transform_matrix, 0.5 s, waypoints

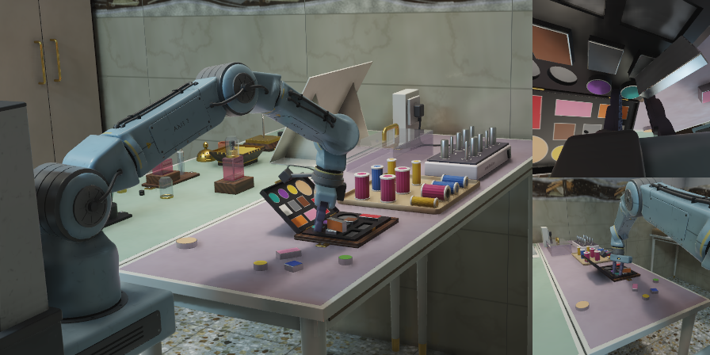R 708 -97 830, -11 19 -97, -87 -50 0, 27. Camera -925 -1009 1375, 82 52 -23, 53 -85 -5
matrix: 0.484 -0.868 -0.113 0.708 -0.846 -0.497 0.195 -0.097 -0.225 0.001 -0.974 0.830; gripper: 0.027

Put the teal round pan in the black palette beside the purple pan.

matrix: 0.484 -0.868 -0.112 0.707 -0.845 -0.497 0.195 -0.097 -0.225 0.000 -0.974 0.831; gripper: 0.042
